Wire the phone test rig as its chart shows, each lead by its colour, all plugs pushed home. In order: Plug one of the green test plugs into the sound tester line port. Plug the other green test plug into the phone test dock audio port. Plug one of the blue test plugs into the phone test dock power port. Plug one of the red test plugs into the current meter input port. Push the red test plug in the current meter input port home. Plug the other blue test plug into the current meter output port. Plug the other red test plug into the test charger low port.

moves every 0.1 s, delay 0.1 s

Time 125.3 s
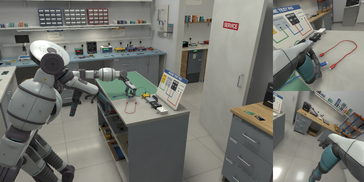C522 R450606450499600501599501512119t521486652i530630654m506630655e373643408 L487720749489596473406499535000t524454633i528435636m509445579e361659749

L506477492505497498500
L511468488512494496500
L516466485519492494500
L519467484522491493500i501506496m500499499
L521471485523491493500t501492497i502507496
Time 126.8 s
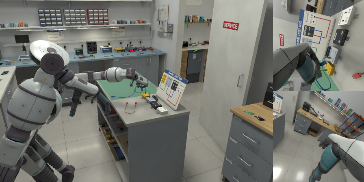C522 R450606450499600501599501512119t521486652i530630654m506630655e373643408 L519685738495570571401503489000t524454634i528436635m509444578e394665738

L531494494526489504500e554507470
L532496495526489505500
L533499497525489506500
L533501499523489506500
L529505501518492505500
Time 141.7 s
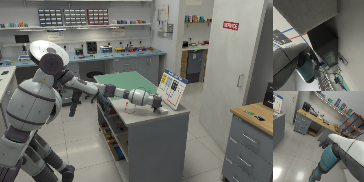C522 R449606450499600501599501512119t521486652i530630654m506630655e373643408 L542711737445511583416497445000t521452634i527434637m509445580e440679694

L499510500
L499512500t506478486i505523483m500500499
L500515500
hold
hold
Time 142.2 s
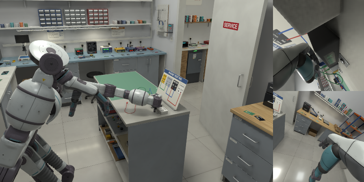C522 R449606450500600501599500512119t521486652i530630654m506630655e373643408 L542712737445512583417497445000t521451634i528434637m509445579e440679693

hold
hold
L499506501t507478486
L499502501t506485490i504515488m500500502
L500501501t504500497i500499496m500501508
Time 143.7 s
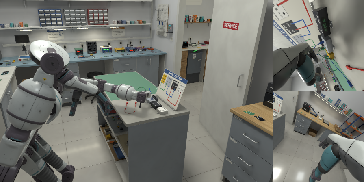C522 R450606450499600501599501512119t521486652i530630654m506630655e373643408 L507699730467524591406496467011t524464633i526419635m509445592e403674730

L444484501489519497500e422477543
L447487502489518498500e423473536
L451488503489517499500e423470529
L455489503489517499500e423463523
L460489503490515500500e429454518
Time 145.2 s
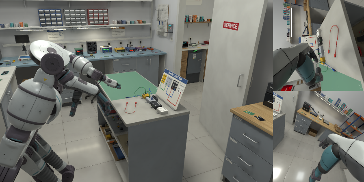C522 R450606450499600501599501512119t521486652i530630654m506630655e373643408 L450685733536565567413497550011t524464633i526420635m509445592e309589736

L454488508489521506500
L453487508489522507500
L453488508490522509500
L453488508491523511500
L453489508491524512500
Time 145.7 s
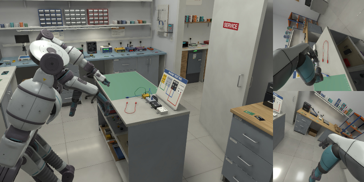C522 R449606450499600501599501512119t521486652i530630654m506630655e373643408 L423679736548581534443498582011t524464633i526420635m509445592e306558714

L452489509492524513500
L452489509493524513500e517485491
L453489508494524514500e501500500
L453490508496524514500e494507505
L453490508497524515500e491510507
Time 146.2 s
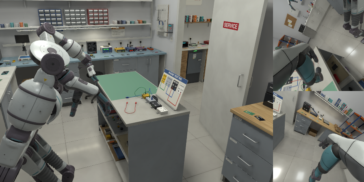C522 R450606450499600501599501512119t521486652i530630654m506630655e373643408 L398674738538592506484500599011t524464633i526420635m509445592e309552709

L454490507498525515500e487514508
L455491506500525515500e487514507
L456491506502524515500e489510505
L456490506503524515500e487510503
L455490505504525515500e490505499
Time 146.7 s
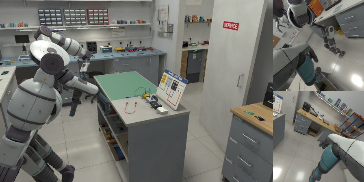C522 R450606450499600501599501512119t521486652i530630654m506630655e373643408 L373669741515599496529499596011t524464633i526420635m509445592e300559712

L455491504505525514500e487506497
L456490503506525514500e487500492
L456491503507525513500e492491485
L456491503509525513500e494483478
L457491502510525512500e489484474
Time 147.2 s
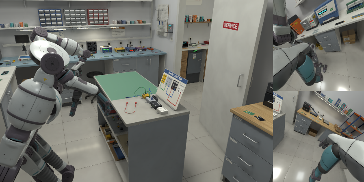C522 R450606450499600501599501512119t521486652i530630654m506630655e373643408 L351665744495600505565499576011t524464633i526420635m509445592e293557705

L457491502510524510500e473498476
L462493502509521508500e463512481
L469495502508517506500e456526488
L474496502508515505500e452539493
L476496502507512505500e450550495
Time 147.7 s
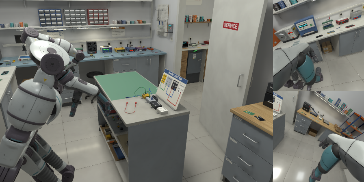C522 R449606450499600501599501512119t521486652i530630654m506630655e373643408 L330661746488596526590499544011t524464633i526420635m509445592e273566696

L476496502505508504500e453557496
L480497501503504502500e463551498
L488499501e481529500
Le496509501
hold
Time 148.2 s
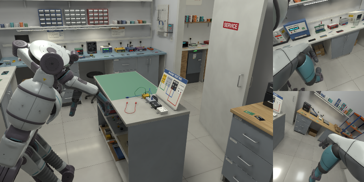C522 R449606450499600501599500512119t521486652i530630654m506630655e372643408 L322659746488594532593500537011t524464633i526420635m509445592e257585694

hold
hold
hold
L499499500
hold
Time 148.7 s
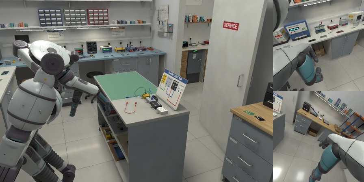C522 R450606450499600501599501512119t521486652i530630654m506630655e373643408 L322659746487594532593500537011t524464633i526420635m509445592e258585694

hold
hold
hold
hold
B504499494
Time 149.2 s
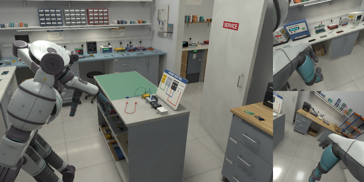C522 R450606450499600501599501512119t521486652i530630654m506630655e373643408 L322659746487594532593500537011t524464633i526420635m509445592e258585694

B514497483
B525494468
B536490454
B545487442
B552485434
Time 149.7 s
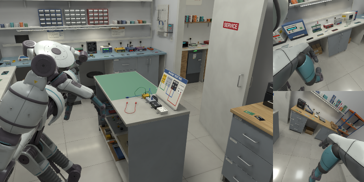C522 R446605435500600501600500499119t521486652i530630654m506630655e365643402 L359659745492594533597500525011t524464633i526420635m509445592e288585701

L502499498500500501500 B556484428
B557483425
B556483426
B553484430
B549486437
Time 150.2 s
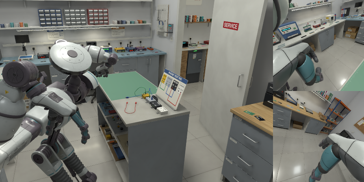C522 R435606403500600501596501472119t521486652i530630654m506630655e347643394 L433659725500594534600501498011t524464633i526420635m509445592e354585703

B541488447
L497500501 B532491459
B521494472
B510498486
hold
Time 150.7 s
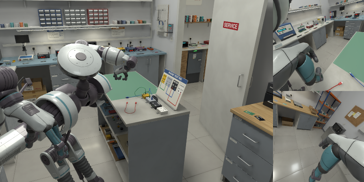C522 R426606387500600501591501459119t521486652i530630654m506630655e338643391 L468659707504594534599501485011t524464633i526420635m509445592e386585696

hold
hold
hold
hold
hold
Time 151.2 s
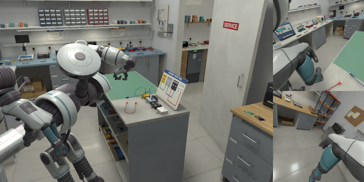C522 R426606388500600501591501459119t521486652i530630654m506630655e338643392 L467659708505594534599501485011t524464633i526420635m509445592e385585697

hold
hold
L501512505e506492498
L504525509499500500500e514480495
L506537512498499500500e521482499
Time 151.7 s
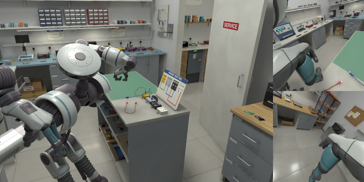C522 R425606389500600501591500459119t521486652i530630654m506630655e338643392 L468664710505594533599501485011t524464633i526420635m509445592e388581696

L507545515e521499508
L507550517498500500500e520514515
L506551518e520519517
L506551517499500499500e520520517
L506551515499499499500e522520516
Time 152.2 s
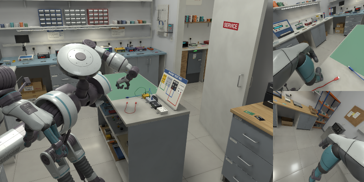C522 R425605389500600501591500459119t521486652i530630654m506630655e338643392 L471693720504595530599500486011t524464633i526420635m509445592e400586703

L506552512e523521515
L505550511499500500500e522522514
L504540508
L502528504
L500514501
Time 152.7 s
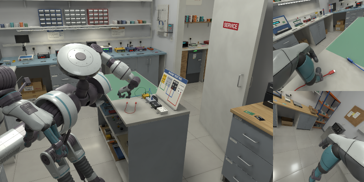C522 R426605389500600501591501459119t521486652i530630654m506630655e338643392 L474714724503596529599501486011t524464633i526420635m509445592e411595709

hold
hold
hold
hold
hold
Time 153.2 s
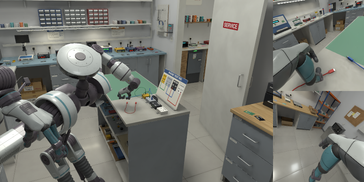C522 R425606388500600501591501459119t521486652i530630654m506630655e338643392 L473714724504596529599500486011t524464633i526420635m509445592e412595709

L501501500
hold
L501500500
hold
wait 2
L503506505500499500500
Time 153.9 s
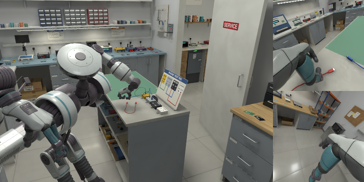C522 R425606389500600501591501459119t521486652i530630654m506630655e338643392 L474715724504596529599500486011t524464633i526420635m509445592e412596709

L507512510500497499500
L511521513500496499500e516516507
L512527513500496500500e519519508
L508525509500497500500
L503518504
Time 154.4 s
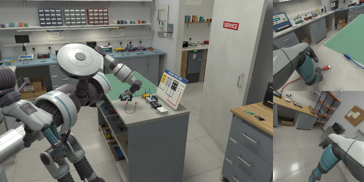C522 R426606389500600501591501459119t521486652i530630654m506630655e338643392 L478725729502596529600500492011t524464633i526420635m509445592e420603712

L500508501
hold
hold
L500500500
hold
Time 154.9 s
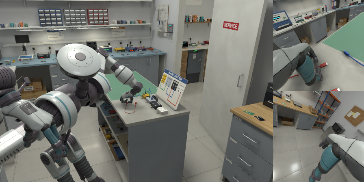C522 R425606388500600501591501459119t521486652i530630654m506630655e338643391 L478727730503596529600499492011t524464633i526420635m509445592e422603713

L500502500
L499503499
L499504499
L500505500
L501506500
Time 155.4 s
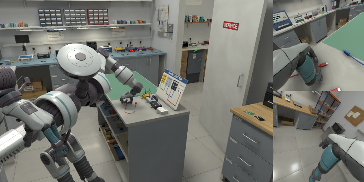C522 R425606388500600501591501459119t521486652i530630654m506630655e338643391 L478729729503596529600500492011t524464633i526420635m509445592e423604713

L500505500
L500505501
L500505501
L499499500
hold
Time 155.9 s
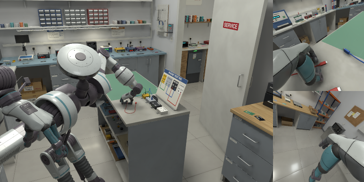C522 R425606388500600501591501459119t521486652i530630654m506630655e338643391 L478731729503596529600499492011t525464633i526420635m509445592e423604713

L500500501
hold
hold
hold
Lt500499500i500502500
L500501500t500496500i501505500
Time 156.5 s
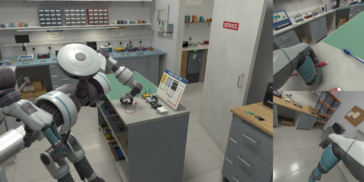C522 R425606388500600501591501459119t521486652i530630654m506630655e338643391 L478731730503596529600499492011t524464633i526420635m509445592e423604713

hold
Li501505500
Lt499498500i500505500
Lt499498500i500505500
Lt499497500i500505500
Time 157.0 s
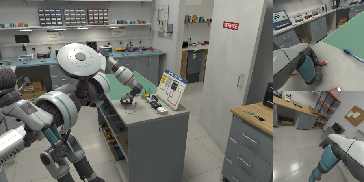C522 R425606388500600501591501459119t521486652i530630654m506630655e338643391 L478731730503596529600499492001t524459633i527429635m509445592e424604713

Lt500497500i501505500
Lt500496500i500505500
Lt500496500i500504500
Lt500496500i500502500
Lt500496500
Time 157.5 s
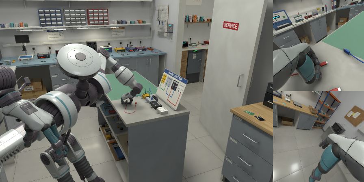C522 R425606388500600501591501459119t521486652i530630654m506630655e338643391 L478731729503596529600499492000t524454633i528434636m509445592e424604713

Lt500499499i500503498
Lt501499499i501504498m500501498
L500497500t501497499i501505498m500500497
L500493500t501496499i501505498m500500496
L500486500t501495498m500500496
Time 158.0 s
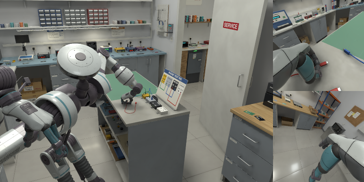C522 R425606389500600501591501459119t521486652i530630654m506630655e338643391 L478729730503596529600499492000t524454633i528435636m509445589e423603713

L500481500i501506497m500500496
L500481500m500500496e489494497
L500484500t500494497m500500496e490496498
L500491500i501506496m500500496
L501497500m500500496
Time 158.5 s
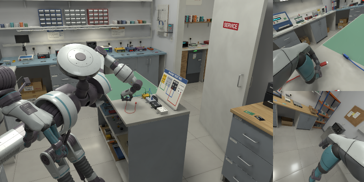C522 R425605388500600501591501459119t521486652i530630654m506630655e338643391 L478721729503596529600499492000t524454633i528436636m509445583e418600711

Lm500500497
Lm500499497
hold
L501500501 B499499500
L503500502 B498498500
L505500502 B496496500
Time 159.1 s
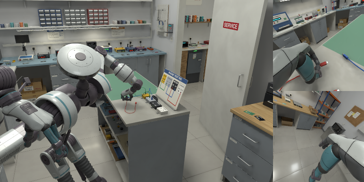C522 R425606388500600501591501459119t521486652i530630654m506630655e337643391 L479721730503596529600500492000t524454633i528436636m509444579e419600711

L507499503 B495494500
L508499504 B494492500
L510499504 B492491500
L512500505 B491490500
L513500506 B490489501
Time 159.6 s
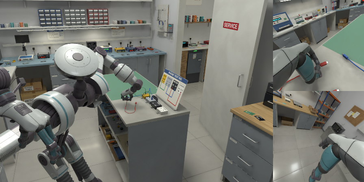C522 R420606386500600501591501459119t521486652i530630654m506630655e332643389 L479721729502596529600500493000t524454633i528436636m509444579e418602710

L514500507e508506502 B490489501
L514500506e508509503 B490488500
L515500506 B490488500
L515500506 B490488500
L513500506 B490489500
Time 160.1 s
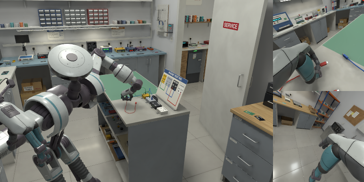C522 R413606383500600501591501459119t521486652i530630654m506630655e325643385 L479721729502596529600500493000t524454633i528436636m509444579e415605707

L513500506 B490489500
L512500506 B491490500
L510500505 B493492500
L509500504 B494493501
L508501503 B495494501
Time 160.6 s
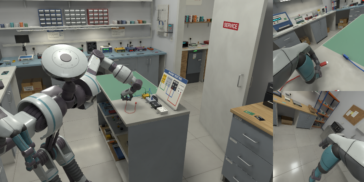C522 R407606380500600501591500459119t521486652i530630654m506630655e319643383 L478721730503596529600499493000t524454633i528436636m509444579e413607705

L505501501 B496496500
L502500501
L501500501
hold
hold
